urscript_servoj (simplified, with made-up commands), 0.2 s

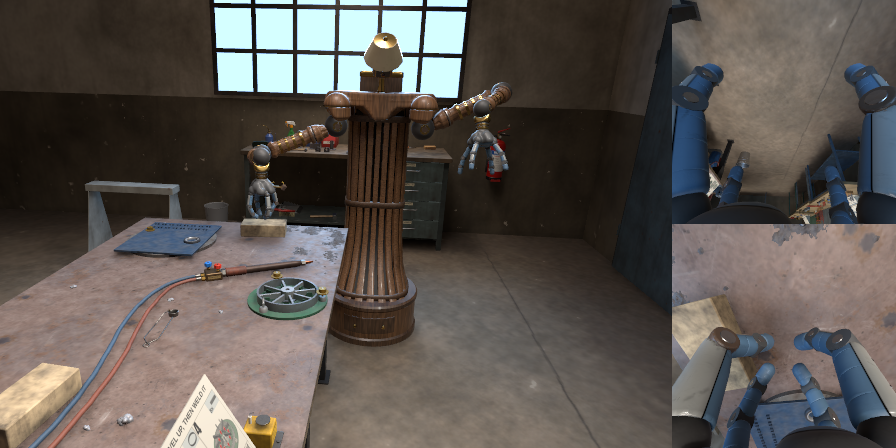R joints 79 69 -83 101 70 -100 72, 605 -547 909, 0 0 -100, 60 -80 0, 44, tips 0 -32 179, 32 0 179, 0 32 179, -32 0 179. L joints 95 117 -84 127 102 -64 -3, 550 480 1163, 32 4 -95, -75 62 -23, 195, tips 0 110 179, 110 0 179, 0 -110 179, -110 0 179. Torso joints 312. Base. Camera 2737 -39 1571, -95 -7 -31, -8 100 3
right: servoj([1.3703, 1.1985, -1.4461, 1.7543, 1.2224, -1.7515, 1.2510])
right: rq_move(198)
right: set_thumb([0.000, -0.032, 0.179])
right: set_index([0.032, 0.000, 0.179])
right: set_middle([0.000, 0.032, 0.179])
right: set_ring([-0.032, 0.000, 0.179])
left: servoj([1.6640, 2.0348, -1.4659, 2.2098, 1.7847, -1.1203, -0.0575])
left: rq_move(0)
left: set_thumb([0.000, 0.110, 0.179])
left: set_index([0.110, 0.000, 0.179])
left: set_middle([0.000, -0.110, 0.179])
left: set_ring([-0.110, 0.000, 0.179])
set_torso([0.312])
set_base([0.000, 0.000, 0.0000])

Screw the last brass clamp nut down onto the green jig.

right: servoj([1.3701, 1.1985, -1.4459, 1.7534, 1.2230, -1.7515, 1.2501])
right: set_thumb([0.000, -0.033, 0.178])
right: set_index([0.032, 0.001, 0.179])
right: set_middle([0.000, 0.031, 0.179])
right: set_ring([-0.032, -0.001, 0.179])
left: servoj([1.6636, 2.0355, -1.4657, 2.2104, 1.7842, -1.1204, -0.0559])
set_base([-0.007, -0.055, 0.0288])
